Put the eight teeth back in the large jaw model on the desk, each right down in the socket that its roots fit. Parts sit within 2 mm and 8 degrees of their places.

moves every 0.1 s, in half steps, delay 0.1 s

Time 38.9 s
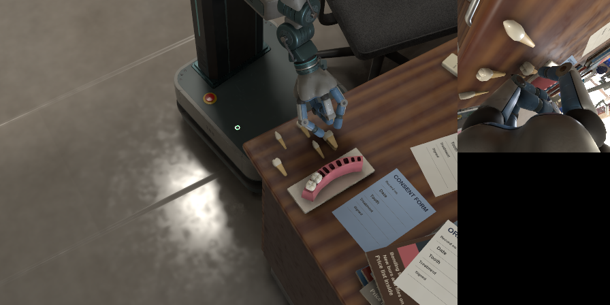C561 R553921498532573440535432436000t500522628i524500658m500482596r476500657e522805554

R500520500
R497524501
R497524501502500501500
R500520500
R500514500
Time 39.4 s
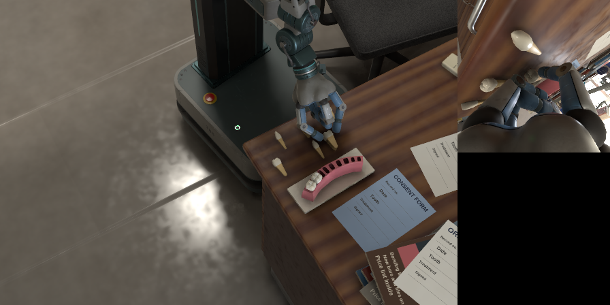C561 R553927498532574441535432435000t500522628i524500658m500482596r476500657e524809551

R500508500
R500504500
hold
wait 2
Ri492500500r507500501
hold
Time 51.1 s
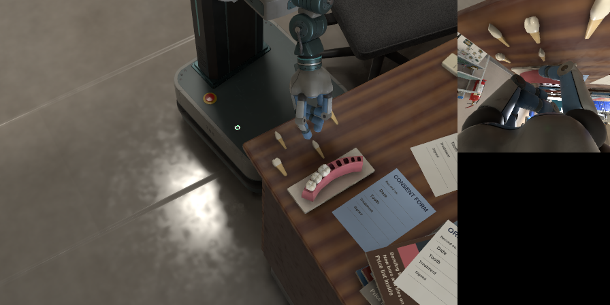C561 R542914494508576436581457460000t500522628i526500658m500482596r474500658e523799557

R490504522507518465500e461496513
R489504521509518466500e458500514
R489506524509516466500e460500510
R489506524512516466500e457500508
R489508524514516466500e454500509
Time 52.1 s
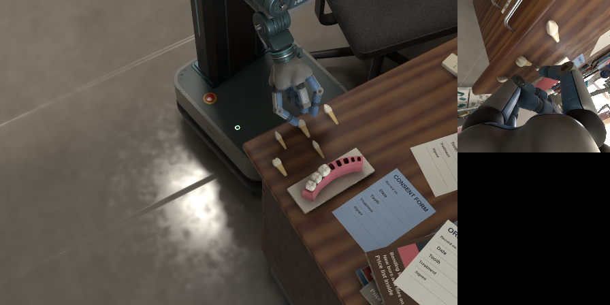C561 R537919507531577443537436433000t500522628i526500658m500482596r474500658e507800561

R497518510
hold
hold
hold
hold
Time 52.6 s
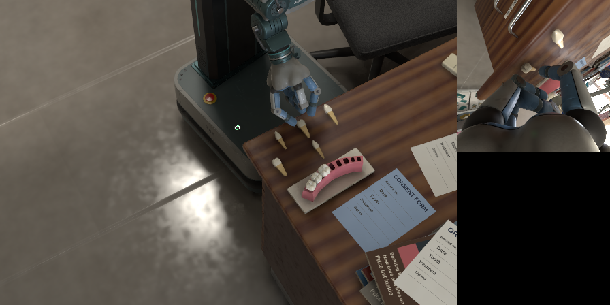C561 R536922508531577444537436433000t500522628i526500658m500482596r474500658e507802561

R500506500
R499514502
R499520502500502500500
R499524502
R500522500
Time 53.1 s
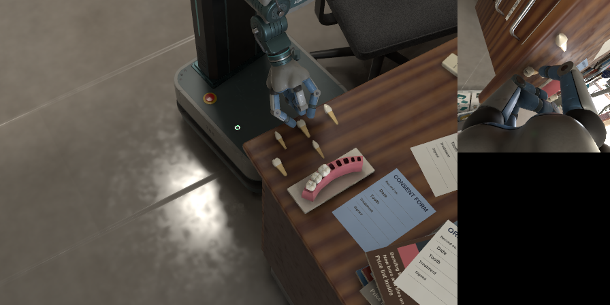C561 R536926508530577443537436433000t500522628i526500658m500482596r474500658e509805558

R500518500
R500512500
R500508500
R500506500
hold
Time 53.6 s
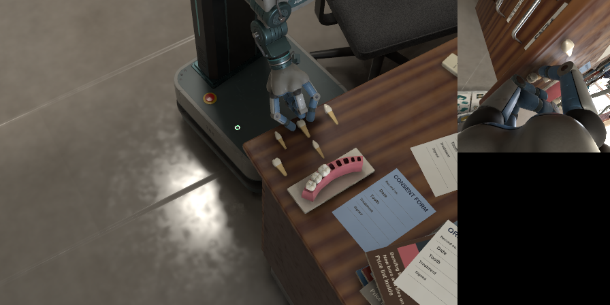C561 R536929508530577443537436433000t500522628i526500658m500482596r474500658e511808556

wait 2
Ri493500501r507500501
hold
Ri493500501r507500501
Ri492500499r508500499
hold
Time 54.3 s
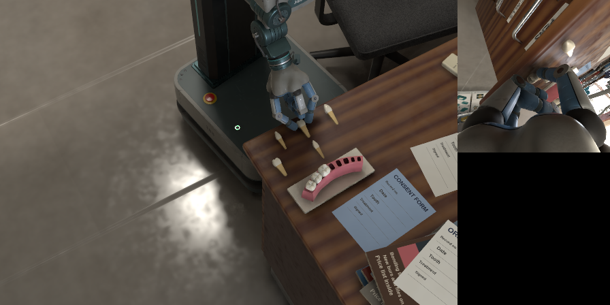C561 R536929508530577443537436433000t500522628i520500659m500482596r481500659e511808556

Ri492500498r507500498
Ri489500496r511500496
Ri486500494r514500494
Ri485500493r515500493
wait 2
R500492500
R500484500
R500474500
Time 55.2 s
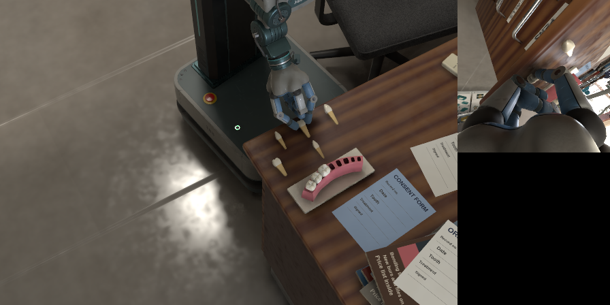C561 R536928508530577443537436433000t500522628i517500659m500482596r483500659e510806557

R500470500
R500472500
R500480500
R500490500
hold
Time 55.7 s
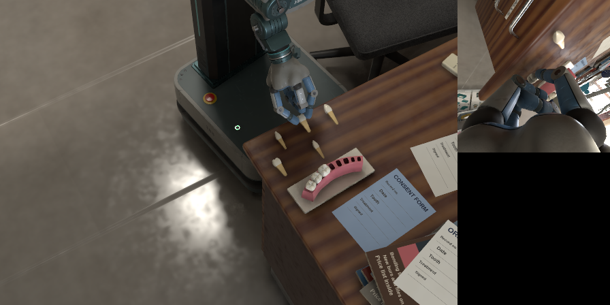C561 R536921508530577443537436433000t500522628i517500659m500482596r483500659e508801561

R500500500
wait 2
R502490496498498504500
R503480495494494511500
R507476490492492519500
R512476486488488526500
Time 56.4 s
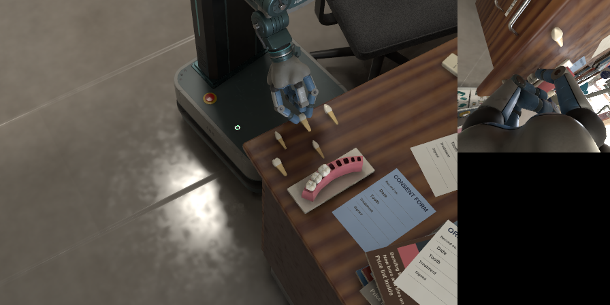C561 R536919507528577442542436435000t500522628i517500659m500482596r483500659e509799563

R515476481488486530500e521492525
R514476478489486533500
R512478477488486534500
R515482476490486535500
R514486478493486537500
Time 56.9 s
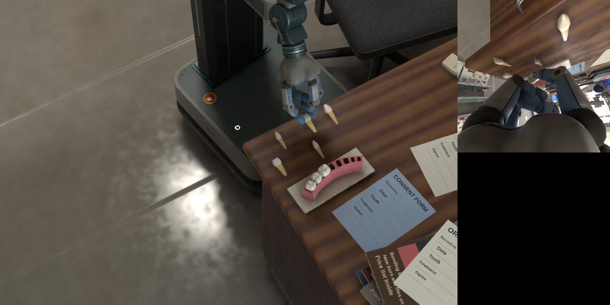C561 R539913502514577437566446449000t500522628i517500659m500482596r483500659e515798567

R514486478495484538500
R514488478496484537500
R514488478499486536500
R514488478501486537500
R512490477501484537500
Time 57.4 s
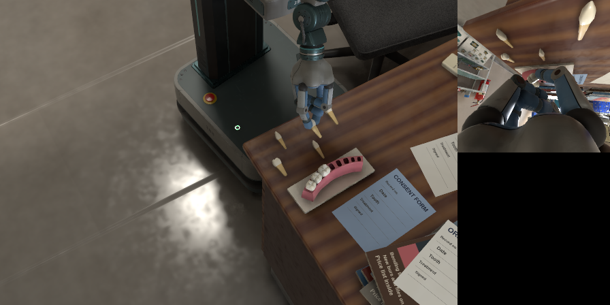C561 R542909496497577436587470461000t500522628i517500659m500482596r483500659e523799564

R515490476503484536500
R515490476506486535500
R514490478508486536500
R512492477509486537500
R513492475510486535500
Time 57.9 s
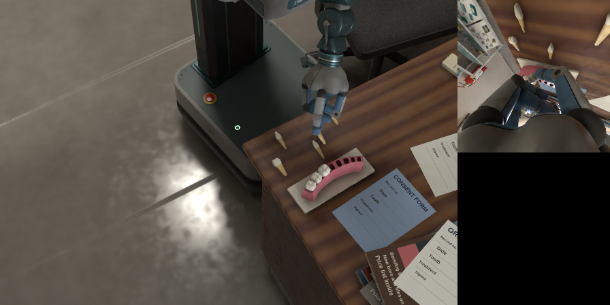C561 R546907490481576438597503474000t500522628i517500659m500482596r483500659e532801558

R513492475511484534500
R513492475514484533500
R513492475517486532500
R513492475518486530500
R514492474519484531500e532518474
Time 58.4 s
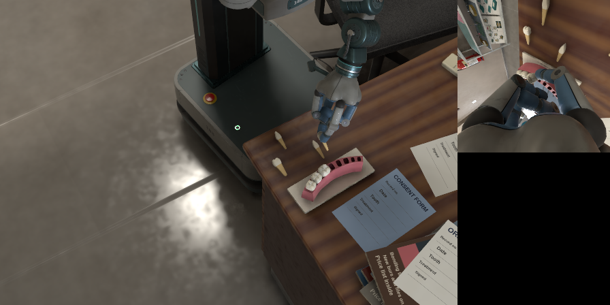C561 R549905484466576445593534490000t500522628i517500659m500482596r483500659e541803551

R514494474520484529500
R513494473521486528500
R514494471523486529500
R514494469524484527500
R515494467525484525500
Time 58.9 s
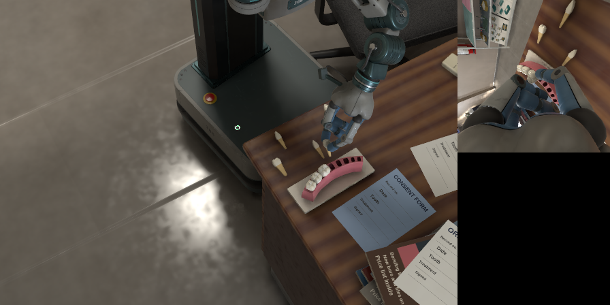C561 R552903477453576455581557512000t500522628i517500659m500482596r483500659e551809542

R514496469526486523500
R513502473526486519500
R509508480521488516500
R501514489515492510500
R500516496508496507500
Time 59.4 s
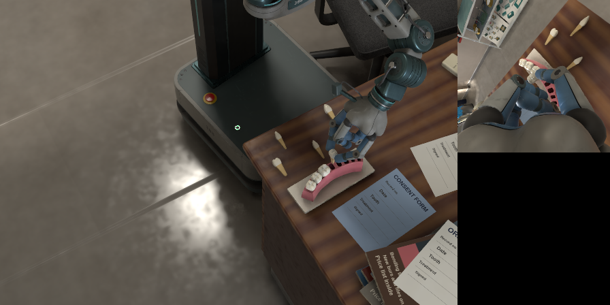C561 R555903470444576466567565535000t500522628i517500659m500482596r483500659e561814534

R498510499
hold
hold
R502502501500498500500
R504504502
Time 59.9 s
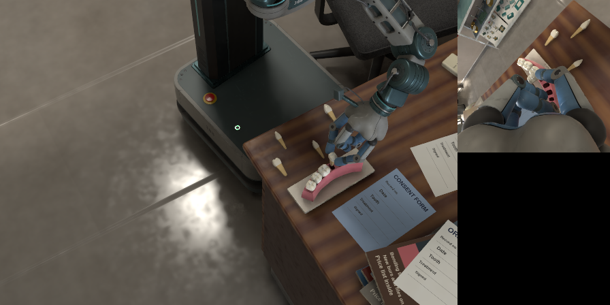C561 R555905470443576467566566537000t500522628i517500659m500482596r483500659e562816533

R504510502
R502514501
R501520498
R501526498
R500528500
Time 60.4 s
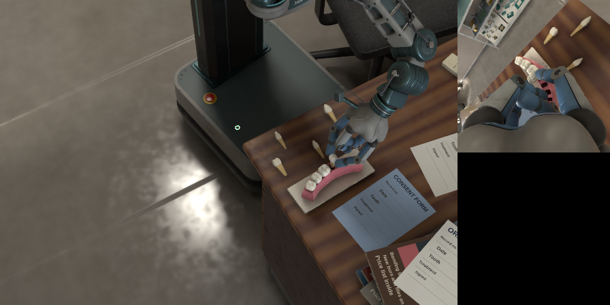C561 R555909470443576467565566538000t500522628i517500659m500482596r483500659e563818533

R500526500
R500522500
R500518500e498512499
R500512500e495512502
R499508502
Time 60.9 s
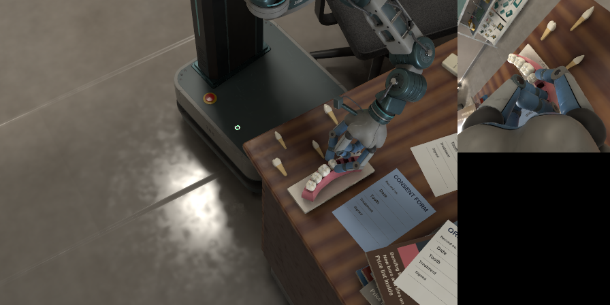C561 R555915470443575467565566538000t500522628i517500659m500482596r483500659e564822532

R500504500
hold
hold
Ri507500501r493500501
Ri507500500r493500500
hold
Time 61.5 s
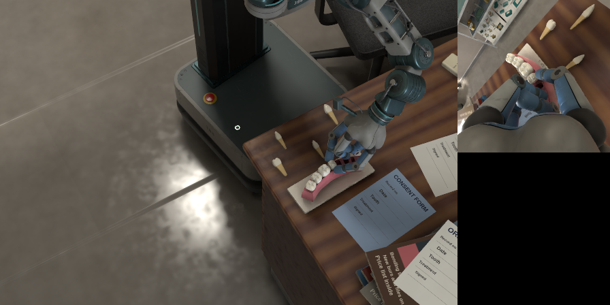C561 R555916470444576467565566538000t500522628i519500660m500482596r481500659e563822532

Ri505500499r495500499
Ri501500499r499500499
Ri500500499r500500499
Ri499500499
Ri500500499r500500499
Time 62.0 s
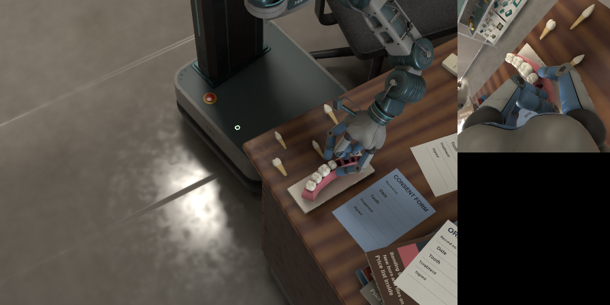C561 R555916470444576467565566538000t500522628i524500658m500482596r476500658e563822532

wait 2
R500490500495502497500
R496482503490504493500
R490478506482508488500
R483478507477512483500
R478482506475512479500
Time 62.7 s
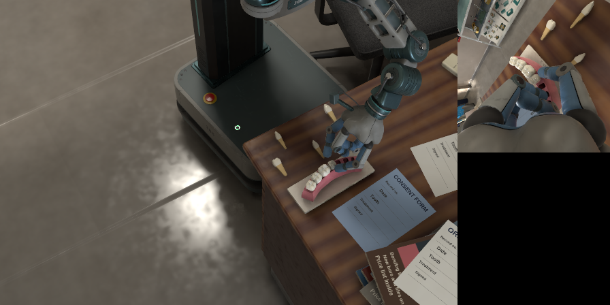C561 R554912471448576461573564526000t500522628i524500658m500482596r476500658e558817535

R473486508473512478500
R472490510472514476500
R472492510474514472500
R472496510477514471500
R470496509477514471500
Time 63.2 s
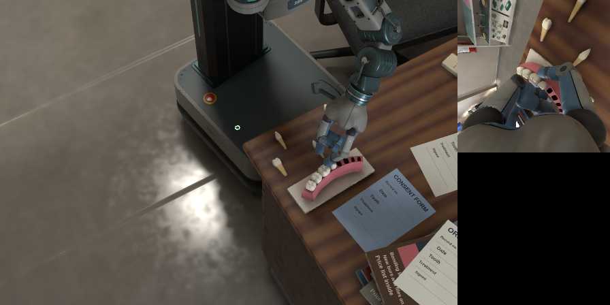C561 R547909473460575448587548502000t500522628i524500658m500482596r476500658e545810542

R473498508478514470500
R475498509481514469500
R473500508483512468500e447484526
R473502508484512466500e449488522
R473500508485512465500e449488522
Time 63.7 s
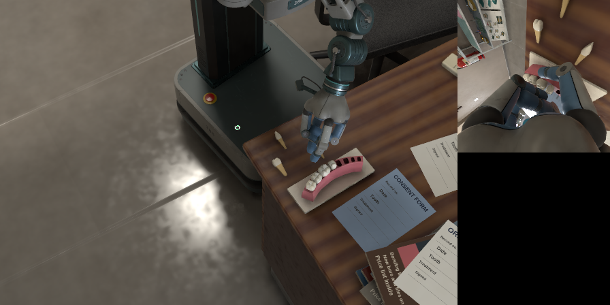C561 R540909475474574438597520484000t500522628i524500658m500482596r476500658e533806548

R476502507488512464500
R474502506491514463500
R474504506492514464500
R476504507494512465500
R474504506495512463500
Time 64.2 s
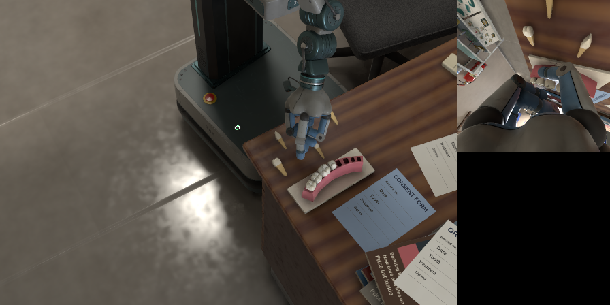C561 R534910476491574434595486472000t500522628i524500658m500482596r476500658e521803553

R474504506496512461500
R474506506500512462500
R474508506502512462500
R472508505502512462500
R474510506505512462500
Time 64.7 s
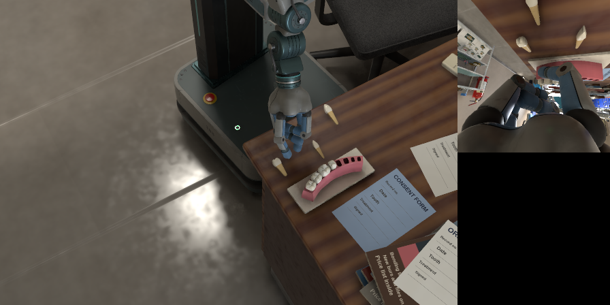C561 R527912478509574433581455461000t500522628i524500658m500482596r476500658e508801554

R474512506507512463500
R475514504508510464500
R476518503511510463500
R477520504513512464500
R480522503514510466500e447524489
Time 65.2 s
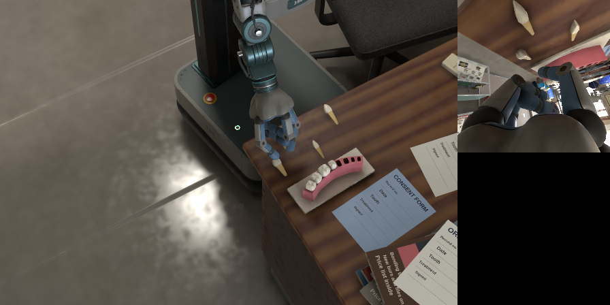C561 R521916479526573437557436448000t500522628i524500658m500482596r476500658e495803551

R485524503514508469500
R488522500512508474500
R496520500510506482500
R499518502507502490500
R497512501503500495500
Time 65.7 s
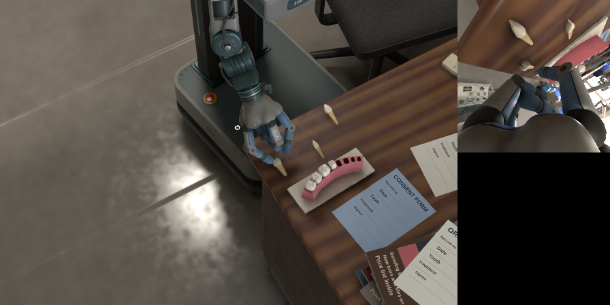C561 R519921480536573442540432439000t500522628i524500658m500482596r476500658e487809547

hold
R500500500
hold
hold
R500508500
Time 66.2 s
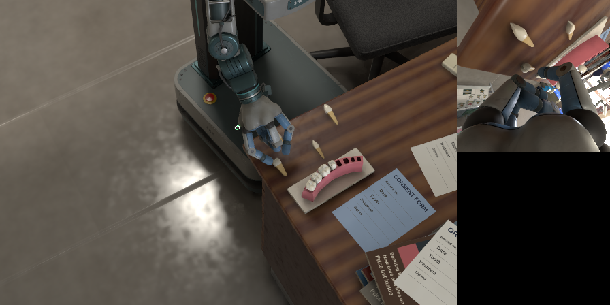C561 R519922480537573442539432439000t500522628i524500658m500482596r476500658e486810547

R500514500
R500520500
R499524502
R499524502502500501500
R500520500
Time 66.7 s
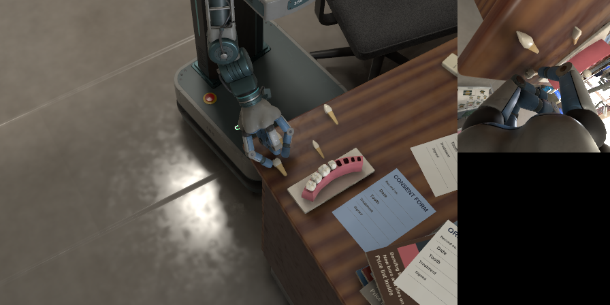C561 R519927480537573443539432438000t500522628i524500658m500482596r476500658e486813544

R501514498
R500508500
R500504500
hold
hold
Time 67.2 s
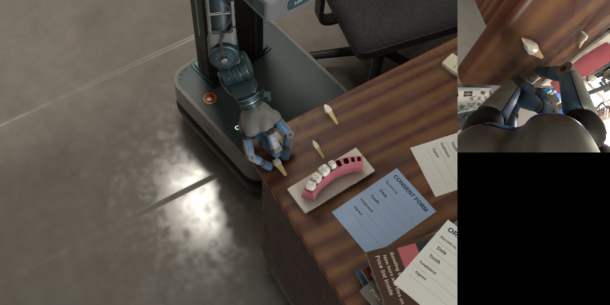C561 R519929480537573443540432438000t500522628i524500658m500482596r476500658e487815542

hold
Ri493500501r507500501
hold
Ri493500501r507500501
Ri494500499r506500499
Ri491500498r509500498
Ri487500495r512500496
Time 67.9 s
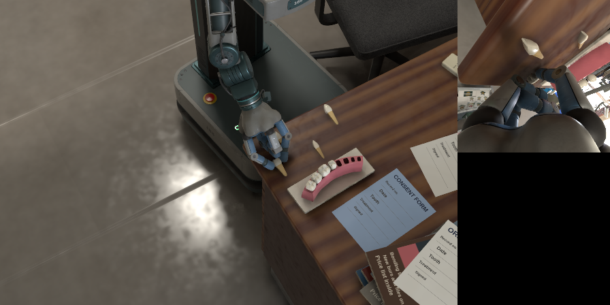C561 R519929480537573443540432438000t500522628i518500660m500482596r482500660e487815542

Ri486500494r514500494
R500500500i485500493r515500493
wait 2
R500492500
R500484500
R500474500
R500470500
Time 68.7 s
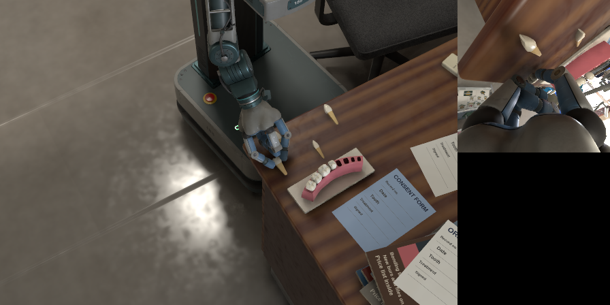C561 R519926480537574443540432438000t500522628i517500660m500482596r483500660e487813544

R500472500
R500480500
R500490500
hold
hold
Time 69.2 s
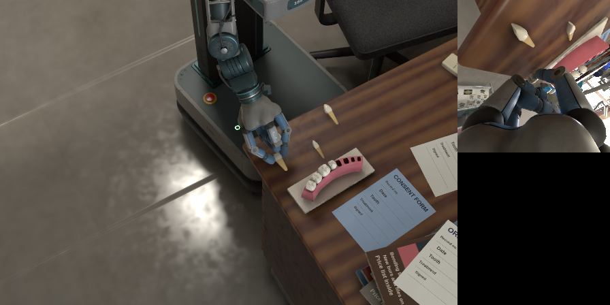C561 R519922480537574443540432438000t500522628i517500660m500482596r483500660e486809546

R502486501497498505500
R503474504494496511500
R506470506490494518500
R506472506488494526500
R513474505487492532500e543472530
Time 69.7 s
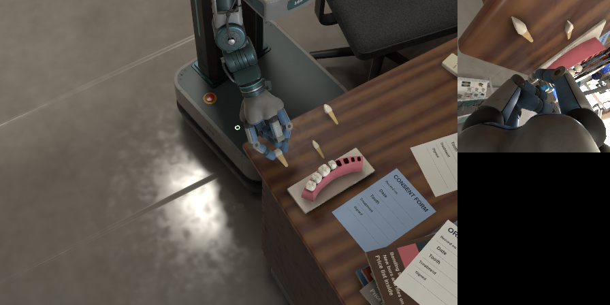C561 R520915481528574439552435445000t500522628i517500660m500482596r483500660e491804551

R518474505486490534500e547476530
R520476504489490537500e553480524
R521478503491490538500
R525480500492490539500
R525480500495490538500
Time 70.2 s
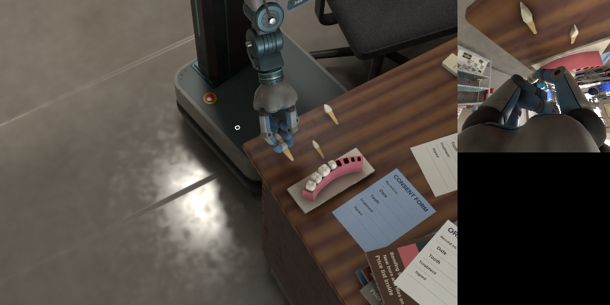C561 R524910482512575435575450456000t500522628i517500660m500482596r483500660e503798557

R525484500497490539500
R526488498499490540500
R527488496501490539500
R527488496504490539500
R527490496507490538500
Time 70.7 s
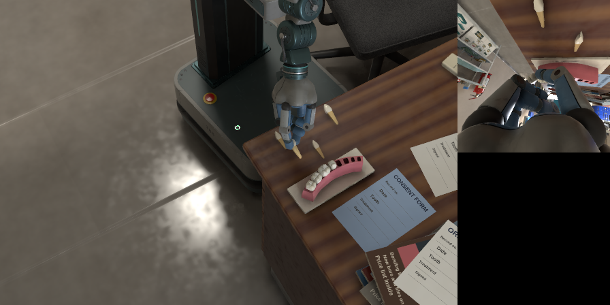C561 R530906481493576435591479465000t500522628i517500660m500482596r483500660e516798557

R527492496508488539500
R527492496511488538500
R528492495512488536500
R526494494515490535500
R526494494518490535500
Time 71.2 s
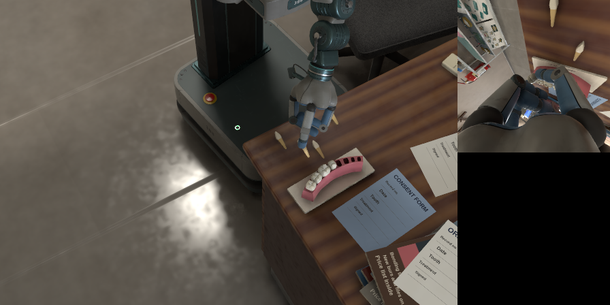C561 R537904480474577441596514475000t500522628i517500660m500482596r483500660e528800553

R529494493519488533500e545518481
R529494493519488531500
R527494492522488530500
R528496490525488530500
R528498490527486526500
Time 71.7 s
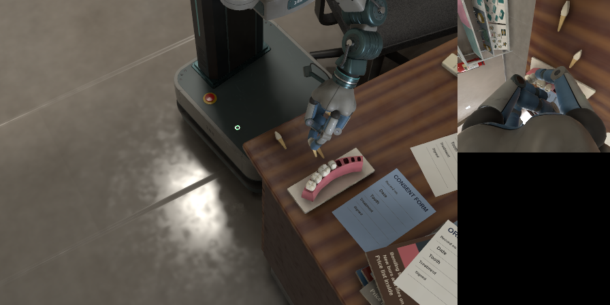C561 R544902479458577453590544492000t500522628i517500660m500482596r483500660e541804546

R530496491528486524500
R531496489529488522500
R532498488529488522500
R531500485530486521500
R533502486530486516500
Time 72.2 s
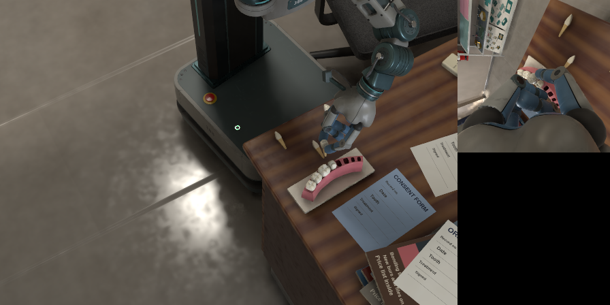C561 R551902476447578468578560517000t500522628i517500660m500482596r483500660e554810538

R536504483526490512500
R537508482518492510500
R529514484509496505500
R518520487
R508514493
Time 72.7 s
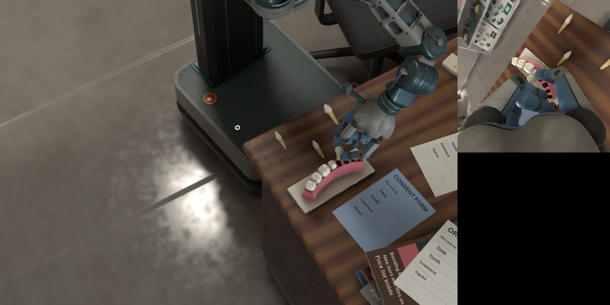C561 R559905472443579477573561530000t500522628i517500660m500482596r483500660e565817532

hold
hold
hold
hold
R498502499500498500500
R498506499
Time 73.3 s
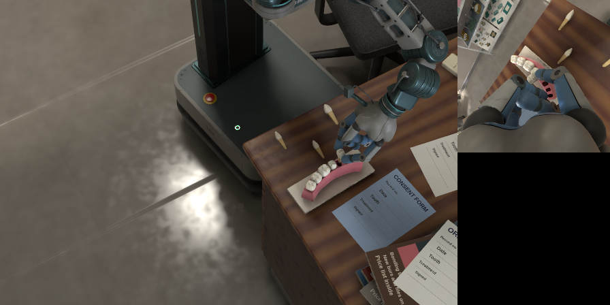C561 R560905472443579476573562530000t500522628i517500660m500482596r483500660e566817532

R498510499
R500514500502500501500
R500520500
R500524500
R500526500e499520497
